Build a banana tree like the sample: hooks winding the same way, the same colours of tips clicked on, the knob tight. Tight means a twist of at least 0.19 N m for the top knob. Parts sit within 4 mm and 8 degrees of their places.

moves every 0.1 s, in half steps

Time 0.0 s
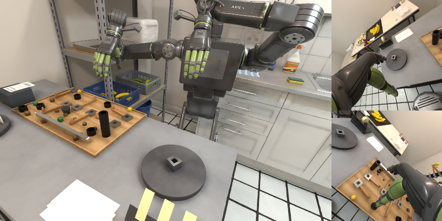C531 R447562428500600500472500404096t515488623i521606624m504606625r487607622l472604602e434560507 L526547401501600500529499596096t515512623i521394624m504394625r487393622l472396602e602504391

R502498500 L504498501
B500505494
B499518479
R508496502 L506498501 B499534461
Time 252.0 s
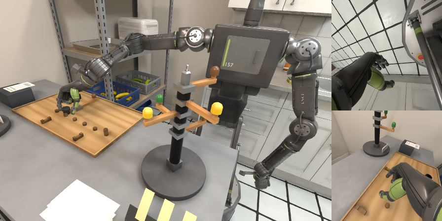C531 R403598400483589457406498534030t515515624i515578625m506544574r490540566l478539560e463543482 L656717423534550580480421558050t515486625i521421626m504420625r488420622l472418609e657600396

R461526523498528502500
R477514514500518500500
R491504506500510500500
hold
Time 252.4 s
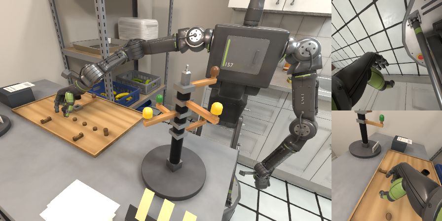C531 R396602403477588460412498548030t515515624i515578625m506544574r490540566l478539560e463549479 L656717423534550580480421558050t515486625i521421626m504420625r488420622l472418609e657600396

hold
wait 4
R504496499
hold
hold
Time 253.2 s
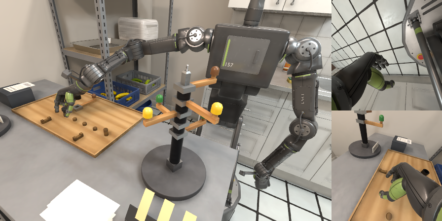C531 R396602403476588460412498548030t515515624i515578625m506544574r490540566l478539560e463549478 L656717423534550580480421558050t515486625i521421626m504420625r488420622l472418609e657600396

R502496500
hold
B500500496
B500500483
B500500465
B501500449
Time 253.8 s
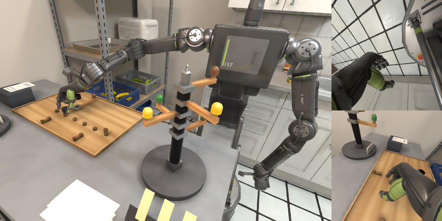C531 R394602413474588461415498553030t515515624i515578625m506544574r490540566l478539560e465549485 L654717420538549578482421559050t515486625i521421626m504420625r488420622l472418609e653600393

B501500440
B501500436
B500500438
B500500446
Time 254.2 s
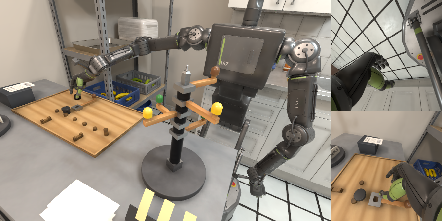C531 R389602451467588467426498567030t515515624i515578625m506544574r490540566l478539560e472549508 L646717409552549570494421561050t515486625i521421626m504420625r488420622l472418609e640600383

B501500459
B501500476
hold
hold
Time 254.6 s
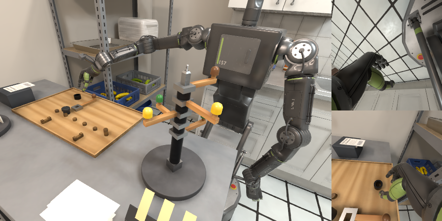C531 R389602468465588469432498573030t515515624i515578625m506544574r490540566l478539560e477549518 L642717404557549565499421561050t515486625i521421626m504420625r488420622l472418609e634600379

hold
hold
hold
R498504498
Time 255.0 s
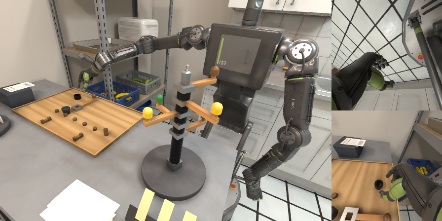C531 R389602467465588469432498573030t515515624i515578625m506544574r490540566l478539560e477549518 L642717405557550565499421561050t515486625i521421626m504420625r488420622l472418609e634600379

R495512497
R491524494
R486534491
R484536490
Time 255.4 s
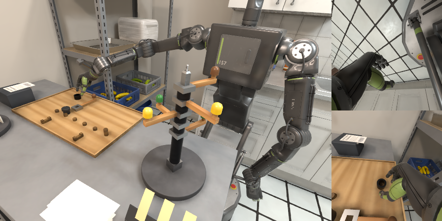C531 R386609465465588469432498573030t515515624i515578625m506544574r490540566l478539560e476553514 L642717405557550565499421561050t515486625i521421626m504420625r488420622l472418609e634600379

R486532491
R491520494
R496512497t500505500i500495500
R500504500
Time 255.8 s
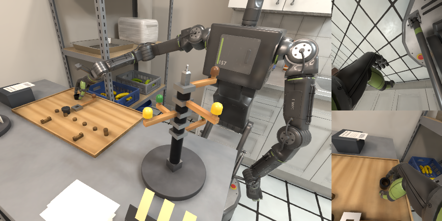C531 R384614464465588469432498573027t515517624i515575625m506544574r490540566l478539560e476558510 L642717405557549565499421561050t515486625i521421626m504420625r488420622l472418609e634600379

R502500500t500505500i500495500
Rt500504500i500494500
R502496500t500504500
Rt500504500i500494500
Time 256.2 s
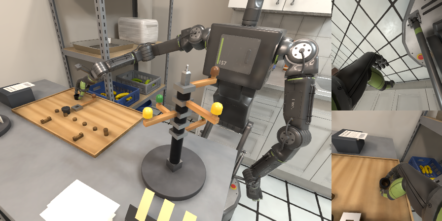C531 R383614464465588469432498573020t515522624i515570626m506544574r490540566l478539560e476558509 L642717405557549565499421561050t515486625i521421626m504420625r488420622l472418609e634600379

Rt500500499i500498500
Rt500505499i501493498m500500499r500500499l501500499
Rt501511498i502488497m500500497r500500497l501500497
Rt501515497i502486496
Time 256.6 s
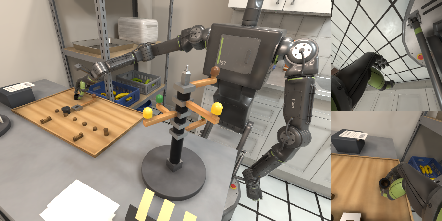C531 R383614464465588469432498573018t515522624i516568625m506544572r490540564l479539558e476558509 L642717405557549565499421561050t515486625i521421626m504420625r488420622l472418609e634600379

Ri501488497m500500497r500500497l501500497
Rt501515497i501487497m500500497r500500497l501500498
R504490499t501510498i501491498m500500497l500500498
R504482499t501506499i501495499m500500497r500500497l500500498
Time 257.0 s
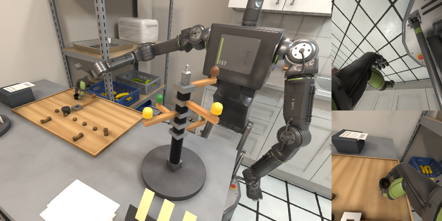C531 R384613464465588469432498573018t515523624i515568625m506544569r490540561l479539555e476558510 L642717405557549565499421561050t515486625i521421626m504420625r488420622l472418609e634600379

R504464499t500505499i501494499m500500497l500500498
R507448495500498500500m500500497r500501498l500501498
R517436485500492500500
R530430472500486500500
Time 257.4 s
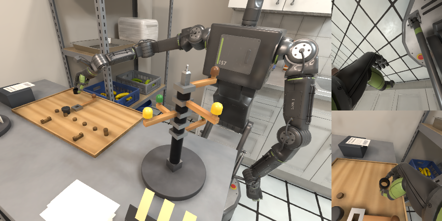C531 R386602462466588468429498570018t515523624i515568625m506544566r490541559l479540553e476554512 L642717405557549565499421561050t515486625i521421626m504420625r488420622l472418609e634600379

R548432457500478500500t500506499r499501499l500501500
R560440445500470500500t500507499
R570446437500466500500r500501499
R573448431498464500500t500509498i501492498m500501499r500501499l500500499
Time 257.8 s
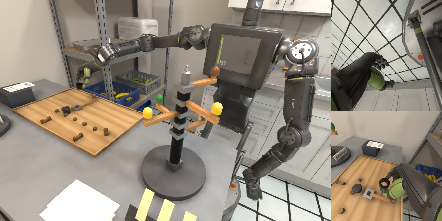C531 R399590449473588461415498553018t515523624i515568625m506544565r490542558l478541553e476546518 L642717405557549565499421561050t515486625i521421626m504420625r488420622l472418609e634600379

R574448429498464500500t500510498i501490498m500501498e501470515
R574450429500464500500t500511498i501489497r500501498
R574450429500462500500t501513498i502487497l500501499
R574450429500462500500t501511498i502489497m500500499
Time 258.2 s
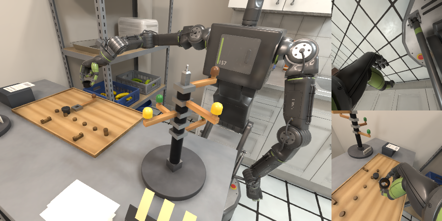C531 R414580436483588456405498531018t515523624i515568625m506545564r490543556l478541552e476542520 L642717405557550565499421561050t515486625i521421626m504420625r488420622l472418609e634600379

R575450432500464500500t501513497i502488497
R573450431498464498500t501511497i501489497
R574450429498464498500t501510498i501491498
R574450427500464500500t501508498i501492498
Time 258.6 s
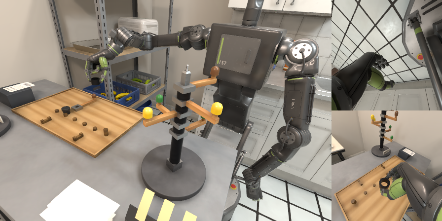C531 R430570421496588453400498505018t515523624i515568625m506545563r490543556l478542551e474544515 L642717405557550565499421561050t515486625i521421626m504420625r488420622l472418609e634600379

R574450429500464500500t500507499i500494499
R574450429498464500500t500508498i501492498
R574450429500464500500t500507499i501494499e483512441
R576450430500464500500t500506499i501494499m500500501r500500501e483508433
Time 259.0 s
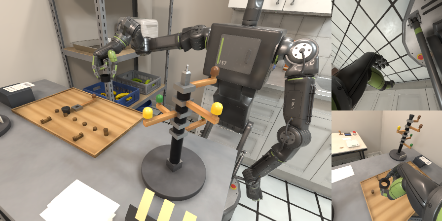C531 R448558403510588454403498474019t515523624i515568625m506545563r490543556l478542551e471549504 L642717404557550565499421561050t515486625i521421626m504420625r488420622l472418609e634600379

R574450429498464500500t500507499l501499501e486506430
R574450427498464500500i501493499
R574448427500464500500t500506499i501494499m500500501
R576450430500464500500
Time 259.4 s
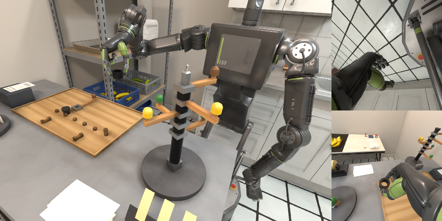C531 R464548388522588459414498449019t515523624i515568626m506545564r490543557l478541552e468549486 L642717404557549565499421561050t515486625i521421626m504420625r488420622l472418609e634600380

R576450430500464500500r500500501
R576450430498464500500
R574450429498466500500m500500501
R574450427500464500500
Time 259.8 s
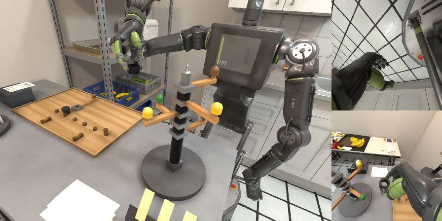C531 R480538372533588466431498428018t515523624i515568626m506545565r490543558l478541552e469546467 L642718404557549565499421561050t515486625i521421626m504420625r488420622l472418609e634600380

R576450428500464500500
R576450430498464500500
R576450430498466500500
R573450431500466500500
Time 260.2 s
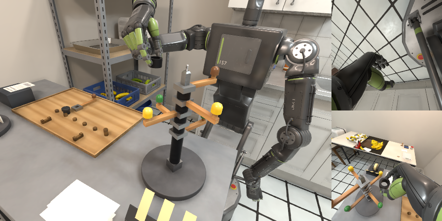C531 R497527357540588476453498412019t515523624i515568626m506545565r490543558l478541552e474538447 L642718404557549565499421561050t515486625i521421626m504420625r488420622l472418609e634600380

R566456438500468500500
R556462448498474500500
R540474465498482500500t500507499i500492498
R527482479498488500500t500506499i500494498
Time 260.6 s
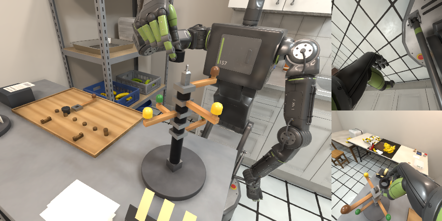C531 R508520347544588484469498405019t515523624i515568625m506545565r490543558l478541552e482531434 L642718404557549565499421561050t515486625i521421626m504420625r488420622l472418609e634600380

R512490492
hold
Ri501494499
hold
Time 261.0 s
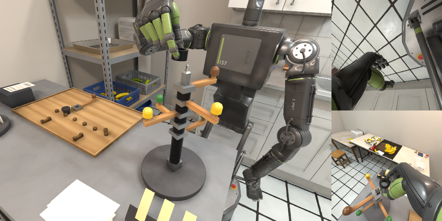C531 R509520346544588484470498404019t515523624i515568625m506545565r490543558l478541552e483530432 L642718404557549565499421561050t515486625i521421626m504420625r488420622l472418609e634600380

R500498502
hold
R505498503
R511500506500500498500
R518504510
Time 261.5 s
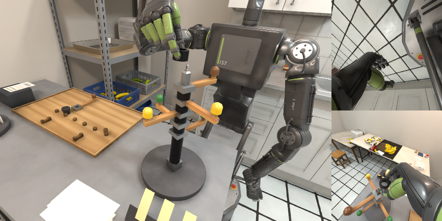C531 R510520346545588484470498405019t515523624i515568625m506545565r490543558l478541552e483530432 L642718404557549565499421561050t515486625i521421626m504420625r488420622l472418609e634600380

R524508511500500498500
R522512511500500498500
R517518508
R509526506e494514507
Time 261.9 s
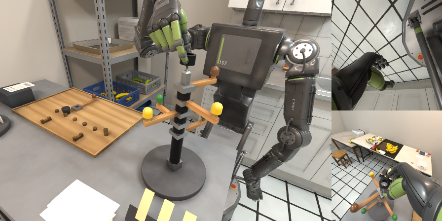C531 R514523348546588485470499405019t515523624i515568625m506545565r490543558l478541552e483533433 L642718404557550565499421561050t515486625i521421626m504420625r488420622l472418609e634600380

R504534503
R502540502
R502542502
R501536504
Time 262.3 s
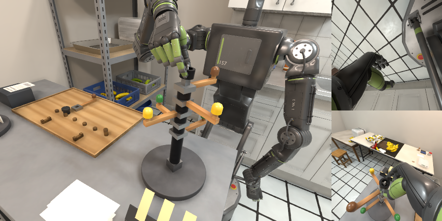C531 R515532348546587485470499405019t515523624i515568625m506545565r490543558l478541552e481539435 L642718404557549565499421561050t515486625i521421626m504420625r488420622l472418609e634600379

R502522502
R502510502t500503500i500497500
Rt501500500i500499500
R502500502t500498500i500502500
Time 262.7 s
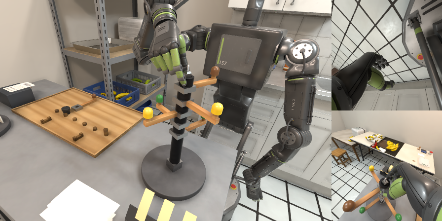C531 R515535348546587485470499405019t515522625i515569626m506545565r490543558l478541552e481542436 L642718404557550565499421561050t515486625i521421626m504420625r488420622l472418609e634600379

Rt500496500i500504500
Rt500492500i500509500m500500502r500500502l500500502
Rt500494500m500499505r500500503
Rt500497500m500499507r500498505l501497503
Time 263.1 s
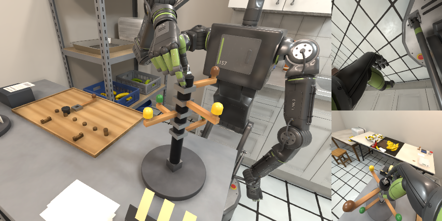C531 R515536348546587485470499405030t515515625i515577626m506544567r490543560l478541554e481542436 L642718404557549565499421561050t515486625i521421626m504420625r488420622l472418609e634600379

Rr500498504l501498503
Rm500500504r500500502l501499503
Rr500500502l500500502
Rr500500502l500500502
R502496502r500499502l500500502
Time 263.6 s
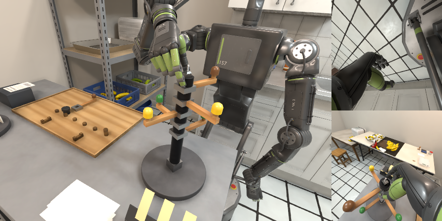C531 R515535348546587485470499405031t515515624i515578625m506544574r490541564l479539558e481542436 L642718404557549565499421561050t515486625i521421626m504420625r488420622l472418609e634600379

hold
R499496504l500500501
Rr500500501
hold
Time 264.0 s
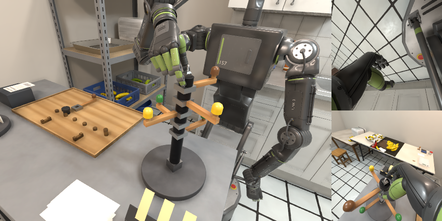C531 R515535348546587485470499404031t515515624i515578625m506544574r490540566l478539559e481541436 L642718404557549565499421561050t515486625i521421626m504420625r488420622l472418609e634600379

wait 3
R499498504
hold
hold
R501498504
hold
Rt500497500i500503500
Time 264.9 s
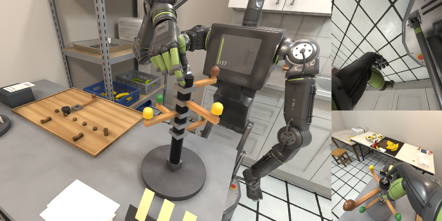C531 R515535348546587485470499404031t515515624i515578625m506544574r490540566l478539559e481541436 L642718404557549565499421561050t515486625i521421626m504420625r488420622l472418609e634600379

R495490503
R491478506
R482462510
R473452513
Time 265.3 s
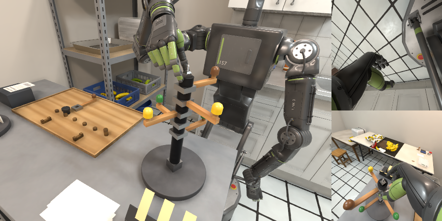C531 R512531349546587485470499405035t515512624i515581625m506544574r490540566l478539559e481539436 L642718404557549565499421561050t515486625i521421626m504420625r488420622l472418609e634600379

R461454523500504500500
R451464531502510500500
R444490544502516500500
R438512553500522500500
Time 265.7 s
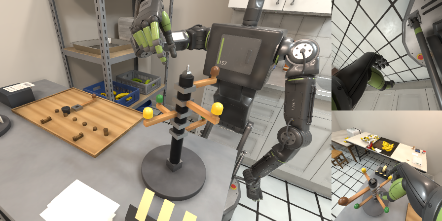C531 R502524355545588482464499407035t515512624i515581625m506544574r490540566l479539559e477535441 L642718404557549565499421561050t515486625i521421626m504420625r488420622l472418609e634600379

R432534562500526500500
R429546565500528500500
R429550567502530500500
R429550565502530502500e478528585
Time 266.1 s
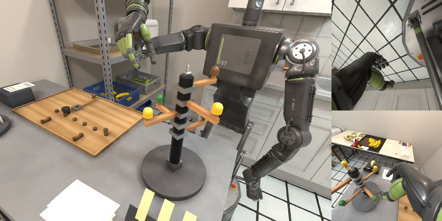C531 R487534368540588473445500417035t515512624i515581625m506544574r490540566l479539559e471543458 L642718404557549565499421561050t515486625i521421626m504420625r488420622l472418609e634600379

R432548564502530502500
R432548564502530500500
R431550565502528500500
R429550565502528502500
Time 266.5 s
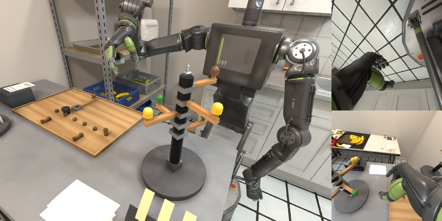C531 R473544379533588467429500429035t515512624i515581625m506544574r490540566l479539559e468549477 L642718404557550565499421561050t515486625i521421626m504420625r488420622l472418609e634600380

R432548564502530500500
R432548564502530500500
R432550564502530502500
R432548564502530502500
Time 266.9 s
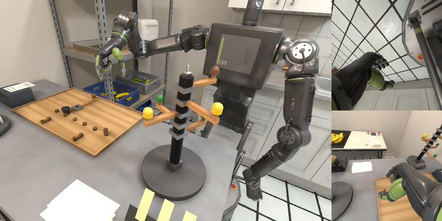C531 R457555393525589461416500447035t515512624i515581625m506544574r490540566l478539559e469551494 L642717405557549565499421561050t515486625i521421626m504420625r488420622l472418609e634600380

R432548564502530500500
R432548564500530500500
R432548562500530502500e514482562
R434548562502530502500
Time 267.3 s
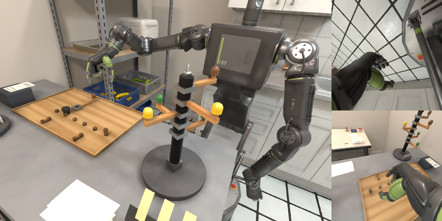C531 R439568408514589456405500470035t515512624i515581625m506544574r490540566l479539559e473549508 L642717405557549565499421561050t515486625i521421626m504420625r488420622l472418609e634600379

R434548562502530502500
R432548562502530502500
R432548562502530500500
R434548562502530500500
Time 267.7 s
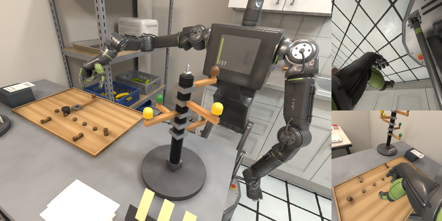C531 R425577420504589455401500489035t515512624i515581625m506544574r490540566l479539559e475546516 L642717404557550565499421561050t515486625i521421626m504420625r488420622l472418609e634600379

R434548562502530502500
R434548562502530502500
R435550560502530502500
R440550555502530500500
